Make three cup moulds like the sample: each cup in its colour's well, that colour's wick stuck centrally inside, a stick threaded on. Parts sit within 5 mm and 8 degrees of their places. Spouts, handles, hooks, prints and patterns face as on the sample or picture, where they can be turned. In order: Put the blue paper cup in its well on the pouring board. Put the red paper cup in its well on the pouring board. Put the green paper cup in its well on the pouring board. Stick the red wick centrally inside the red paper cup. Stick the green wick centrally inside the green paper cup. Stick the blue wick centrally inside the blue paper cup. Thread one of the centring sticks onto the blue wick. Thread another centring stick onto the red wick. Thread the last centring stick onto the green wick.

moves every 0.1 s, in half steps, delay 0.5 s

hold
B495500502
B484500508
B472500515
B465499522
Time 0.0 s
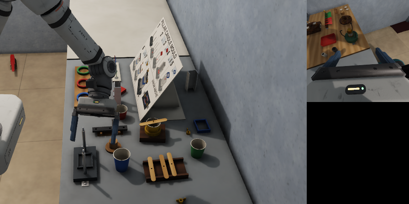C538 R469699448495559419401505510110e415591483

B466500524
B475500522
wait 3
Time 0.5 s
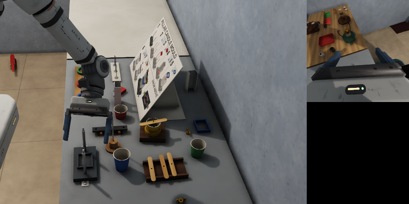C538 R461699449496559419400505509110e409591483

hold
hold
hold
hold
hold
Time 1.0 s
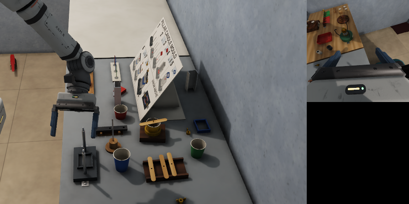C538 R454699453499559419400505505110e398591485

hold
R511498507502498499500 B500500500
R525498515504492499470
R540506521509480505500
R552516522516468510500
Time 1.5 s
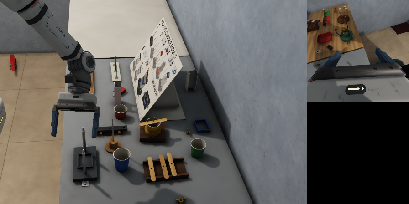C538 R454699453499559419400505505110e398591485

R556526521521456514500
R557528520524448517500
R554528521522442518500
R552528520520442518500
R548530521517440515500
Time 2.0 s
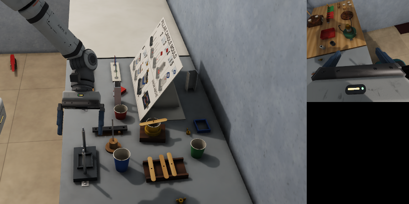C538 R459700456505563422400503496106e398591486

R546530521515440514500
R540530519513438512500
R537530518511438511500
R529532516510438509500
R523532515510438509500
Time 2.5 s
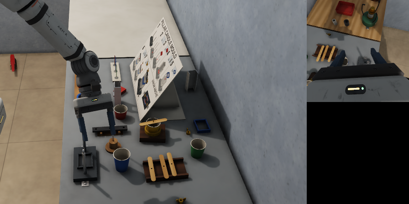C538 R474707461526578443413493451080e398591483

R517532513509438506500
R514528510508436502500
R510526509507436498500
R506526508507436496500
R504522509506438491500
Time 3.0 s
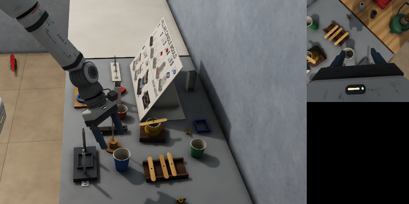C538 R483715466541586470453492412080e400592478

R502518509506440487500
R502516509505442483500
R500520508504448485500
R502528509505464491500
R502532509503482497500
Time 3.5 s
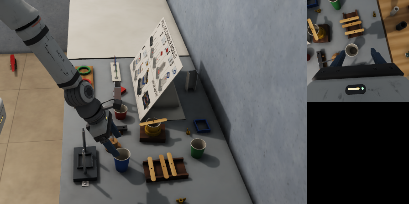C538 R486723469549587502507498400080e404594471

R502524507502494501500
hold
hold
hold
hold
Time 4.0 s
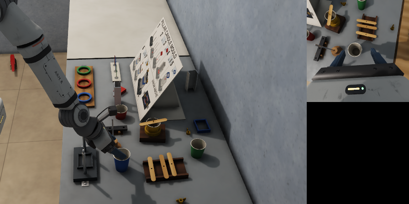C538 R486728471552581527547499412080e410598463

R504512509
R509526519
R515542523
R517548521500500500494
R515544514
R512532509
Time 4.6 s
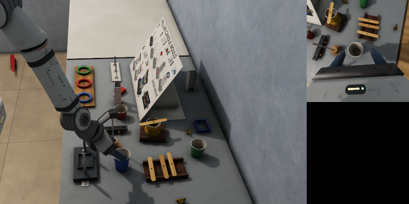C538 R486731472551581528548500412080e413600462

R507516504
hold
hold
R498498499500500500477
hold
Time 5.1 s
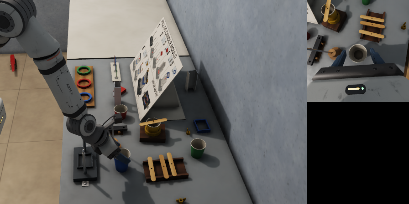C538 R490740476551581528548500412074e421607464

hold
hold
hold
hold
hold
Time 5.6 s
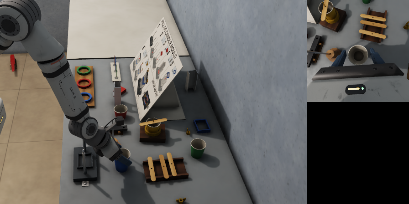C538 R491742477552581528548500412072e423609464

hold
R500500500
hold
hold
R500484500
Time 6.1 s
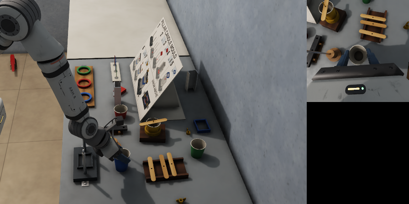C538 R490742477551581528548500412052e423609464

R496462499
R487434494
R473414493
R461402491
R451400497
R446402514
R447408535
R448424563
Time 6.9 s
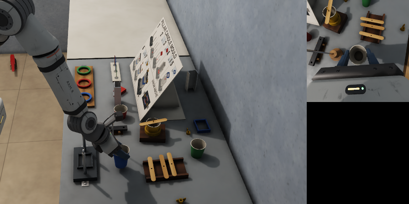C538 R489735476551581528548500412052e418604465

R453440583
R459456597
R465468605
R470478610
R472486612
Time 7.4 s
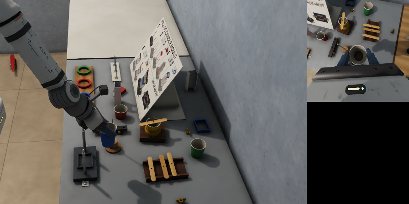C538 R478710478552581528548500412052e392588469

R472494612
R474498611
R476502605
R478506596
R480510580
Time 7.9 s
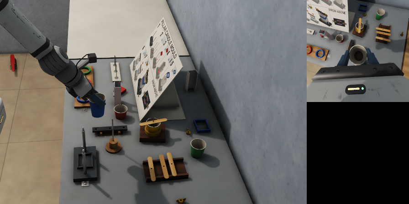C538 R467699503552581528548500412052e375582477

R483512570
R479520579
R472530594
R468544601
R466556594502498499500
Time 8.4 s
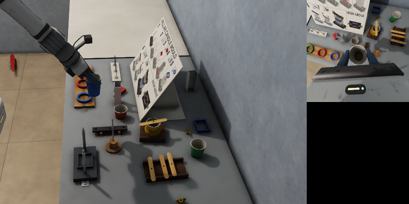C538 R460700530552581528548499412052e374583485

R463570581
R464578571
R466584557
R470586542
R479570525
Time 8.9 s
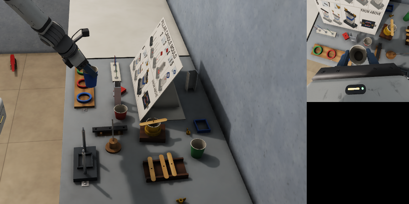C538 R454706552551581527548499412052e379586497

R489550511
R495524503
hold
hold
hold
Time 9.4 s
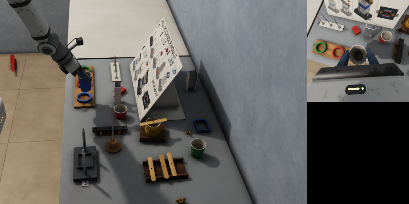C538 R445727568552581528548500412052e388597517

hold
R500508500
R499518498
R497522497
R498520499
R498518499
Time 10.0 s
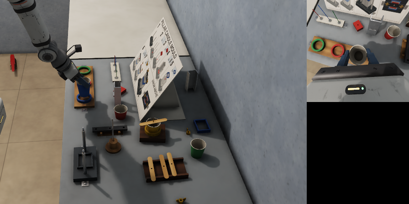C538 R444734570552581528548500412052e390601522

R500516500500500500523
R500510500
hold
hold
hold
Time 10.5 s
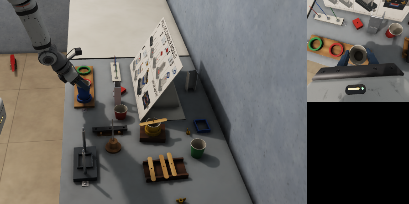C538 R443737569552581528548500412052e392603525

hold
hold
hold
hold
hold
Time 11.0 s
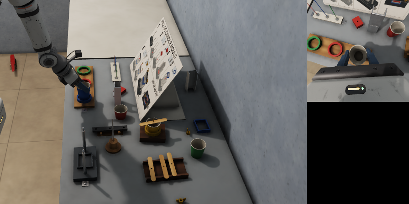C538 R443739569552581528548500412053e393605526

R499488498
R497474495500500500505
R509458484500502500500
R524452471500504500500
R551460456500508500500
R571474445501510498500
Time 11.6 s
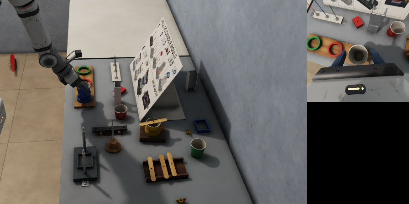C538 R443739569552581528548500412075e393605526

R582490435501512498500
R581502431501512498500
R580508433501514496500
R583512440501514496500
R578524457501510498500
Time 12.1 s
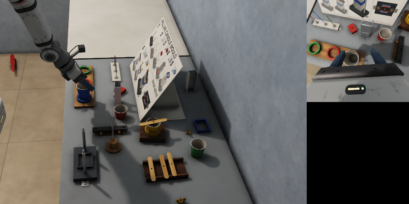C538 R450730563553581527545500411080e391598518

R569534473501508498500
R548536490
R527530499
R510518501
hold
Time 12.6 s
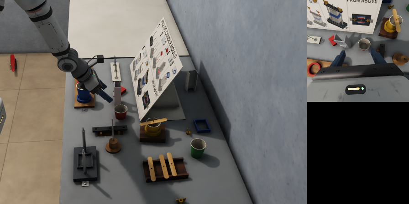C538 R471731547557579521535500406080e402600510

hold
hold
hold
R503514503
R509528505
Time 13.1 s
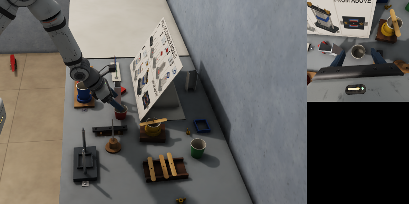C538 R480738545558579520532500405080e412608511

R515542504
R517544505500500500490
R515538504
R511528505
R506514502
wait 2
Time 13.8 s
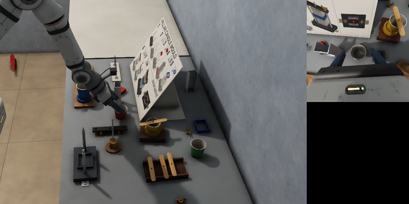C538 R482743545558579520532500405080e415612512

R500500500500500500477
hold
hold
hold
hold
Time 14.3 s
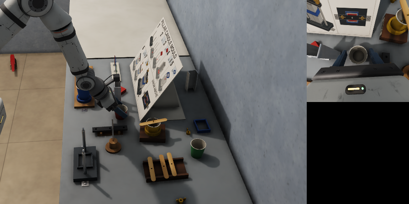C538 R484749546558579520533500405070e419617514

hold
hold
hold
R498484499
R496466501
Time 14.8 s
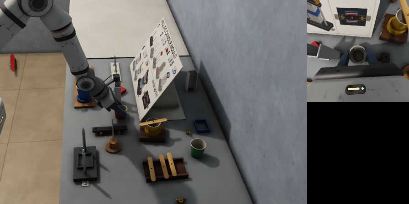C538 R484749546558579520533500405049e419617514

R482442504
R463428507
R444418514
R428420520
R423426533
R422434545
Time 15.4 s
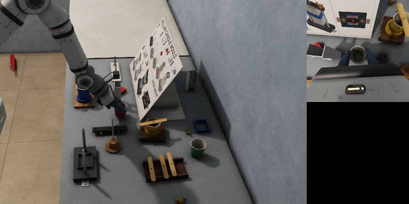C538 R484745546558579520533500405047e418615514

R425446563
R430458574
R437472587
R441486594
R445506597
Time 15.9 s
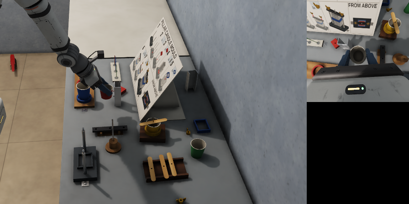C538 R468725552558579520533500405047e400599510

R449524596
R458548588
R462566579
R470578564
R478580550
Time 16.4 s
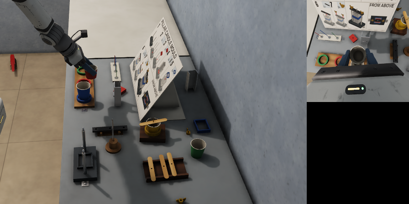C538 R451717572558579520533500405047e385595515

R488566530502500501500
R494548513
R497524503
hold
hold
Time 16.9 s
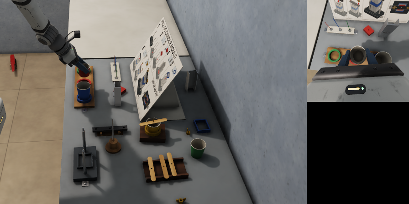C538 R441732592558579519532499405047e384606534

hold
hold
hold
R500508500
R500516500
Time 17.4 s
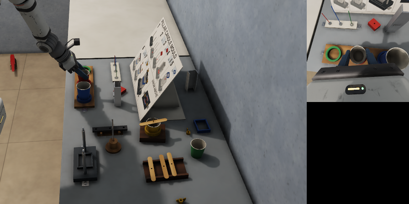C538 R439741595558579520532500405047e386613541

R500520500
R500518500
R500516500
R500514500500500500523
R500508500
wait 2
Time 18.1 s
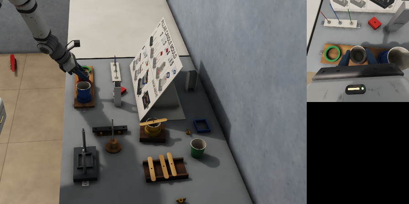C538 R439744595558579520532500405047e386615543

hold
hold
hold
hold
R497484497
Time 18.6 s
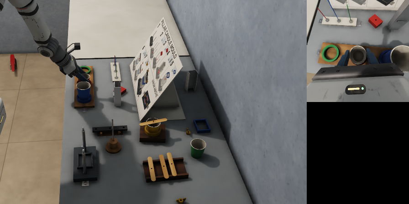C538 R439746595558579520532500405056e387617544

R498466493500500500510
R518444480500502500500
R545436464
R569438450500506500500
R582446441501508498500
R588456435501510498500
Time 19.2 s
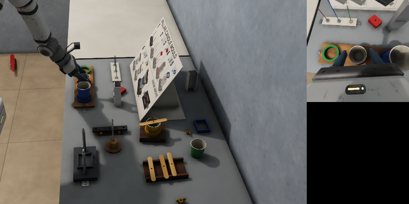C538 R439745595558579520532500405070e387616544

R590464429501512498500
R589472423501514498500
R588478420499514498500
R585482415499514498500
R583486415501514498500
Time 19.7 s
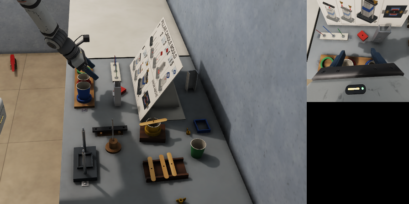C538 R454730584559578518528500404080e390607531

R580490412501514498500
R580492412501514498500
R580494412499514498500
R580496410499514498500
R580500410499514498500
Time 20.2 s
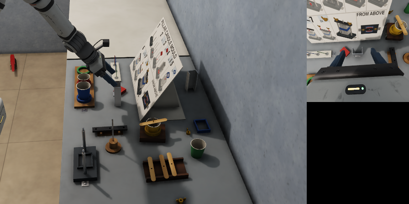C538 R476724564562578511517500401080e399603519

R580500412501514496500
R582500412501514496500
R582502412499514498500
R583504415499512498500
R585506417501512498500
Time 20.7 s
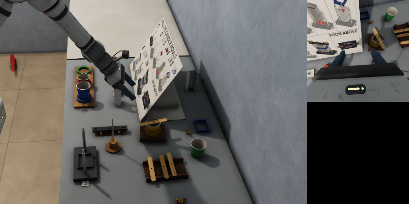C538 R497723541564577503505500400080e408604509

R590506421501514498500
R591508425499514498500
R594514430499512498500
R596520435499512498500
R594530445501510498500
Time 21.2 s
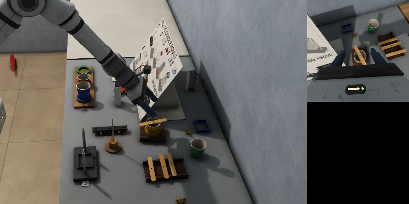C538 R518724519565576496493500400080e419610500

R584536458
R561536473
R539530486
R518518496
hold
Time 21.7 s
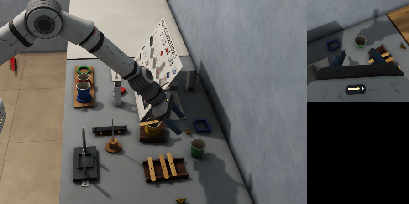C538 R542728501565575488482500402080e432622492

hold
hold
hold
hold
R508512500
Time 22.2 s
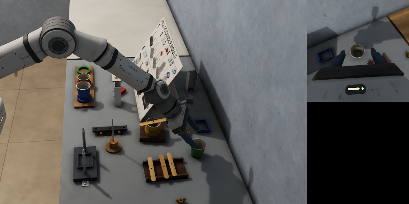C538 R554735496565575488481500402080e441636489

R516526500
R523540500
R523542498500502500491
R519538497
R515528498
R509514498
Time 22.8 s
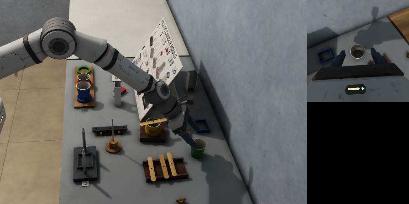C538 R555736496566574488481500402080e442637489

hold
hold
R498498499500500500478
hold
hold
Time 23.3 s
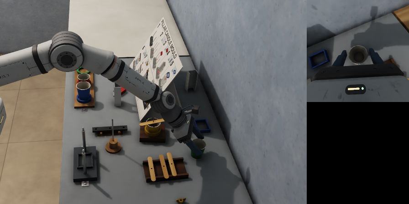C538 R560746496565575487480500402071e446647490

hold
hold
hold
hold
hold
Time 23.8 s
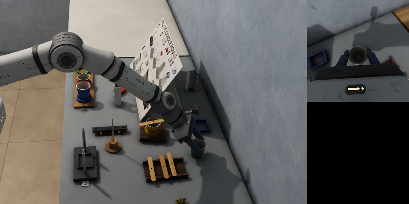C538 R560746496565575487480500402055e446648489

R499486502
R495468503500500500497
R480444511500500500496
R461430521500500500509
R441424536
R425430546
R427448547
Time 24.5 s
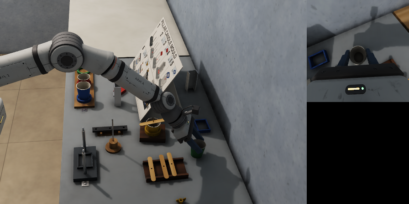C538 R560745496565575487480500402050e446647489

R457474530500498500500
hold
hold
R500500500
hold
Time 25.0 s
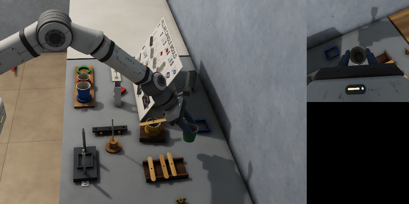C538 R549729502566574487480500402050e437629492

R495496505
R484490512
R465480528
R447474544
R430474558
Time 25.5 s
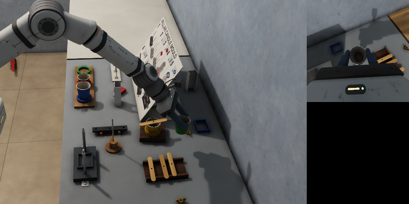C538 R544725506566574488481500402050e434624494

R422476568
R418478573500496500500
R418482575500492500500
R418484575500490500500
R419486578499490502500
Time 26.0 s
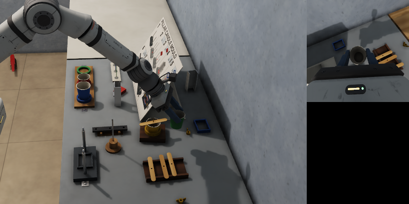C538 R537722511566574488481501402050e429619497

R419488578499488502500
R419492578500486500500
R418492579500486500500
R420494580500488500500
R420494580502488501500
